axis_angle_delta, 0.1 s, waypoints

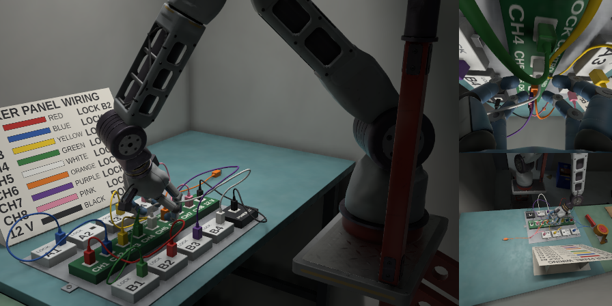R 739 156 44, 8 -53 -85, 99 13 1, 45, tips 18 -30 130, 18 31 129, -18 20 147, -18 -20 147. Base. Camera 50 986 533, 50 -81 -31, -85 -53 1

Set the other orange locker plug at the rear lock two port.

position: 0.1 0.0 0.0; gripper: 4.6; thumb: 0.0 0.0 0.0; index: 0.0 0.0 0.0; middle: 0.0 0.0 0.0; ring: 0.0 -0.1 -0.1
base: 0.0 0.0 -0.1
